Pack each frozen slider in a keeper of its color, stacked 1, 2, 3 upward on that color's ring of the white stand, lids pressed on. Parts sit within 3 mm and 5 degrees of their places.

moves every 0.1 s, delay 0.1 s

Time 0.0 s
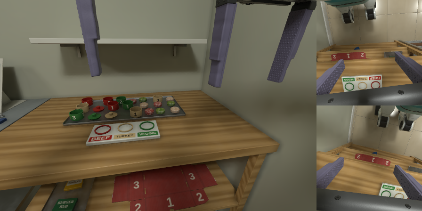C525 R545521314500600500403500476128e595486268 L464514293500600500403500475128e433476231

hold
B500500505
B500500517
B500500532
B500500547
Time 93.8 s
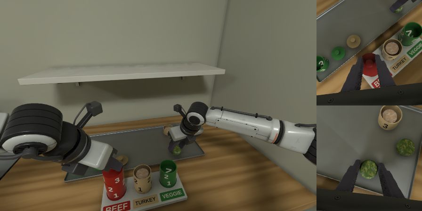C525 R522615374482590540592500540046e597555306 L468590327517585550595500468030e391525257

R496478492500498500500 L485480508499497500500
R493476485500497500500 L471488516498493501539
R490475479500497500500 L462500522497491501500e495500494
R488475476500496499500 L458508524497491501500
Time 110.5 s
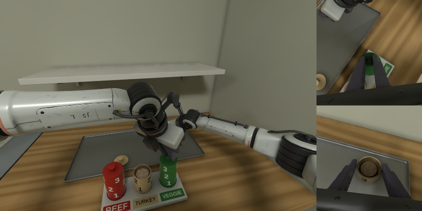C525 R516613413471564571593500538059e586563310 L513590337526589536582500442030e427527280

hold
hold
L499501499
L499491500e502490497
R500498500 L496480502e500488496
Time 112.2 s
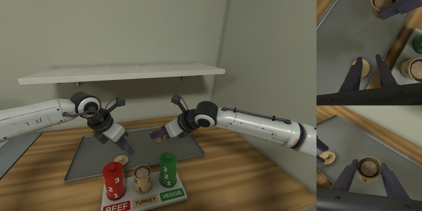C525 R500593372445564553569499572059e604554302 L470602357527590534579500439034e406540274

R479492448500485500500 L488505506
R479494448499485500500 L496502502
R481496450499485500500
R482499453499485500500
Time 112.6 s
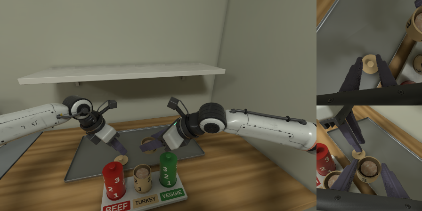C525 R490589346433564538549499587059e607553300 L464605360527590534578500438034e405542273

R485501461500488500500
R489502471500491500500
R494502485
hold
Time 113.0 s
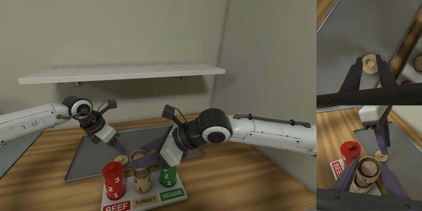C525 R485589332429564527535499594059e607553300 L464605360527590534578500438034e405542273

hold
R500500500
L500501500
R504503499 L500506500
R507506498 L500512500
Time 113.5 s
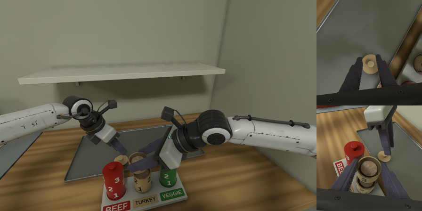C525 R484589331428564526534500594059e607553300 L464606360527590534578500438034e405543273

R507507498 L501515500
R505506498 L500516500
R503506499 L500515500
R502506500 L500512500
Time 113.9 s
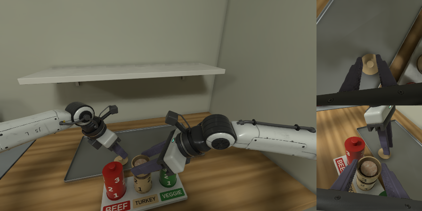C525 R487592330428564526534500594059e609554298 L464612360527590534578500438034e405546274

R501506500 L500509500
R500505500 L500507500
hold
hold
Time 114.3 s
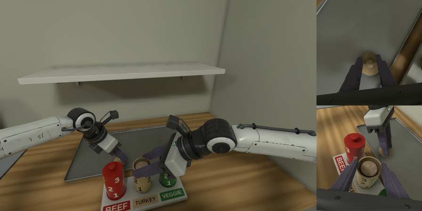C525 R487595330428564526534500594059e610555298 L464616360527590534578500438034e405548274

R500502500499500500509 L500500500501500500481
hold
R500501499500500500500 L499500500500500500500
hold
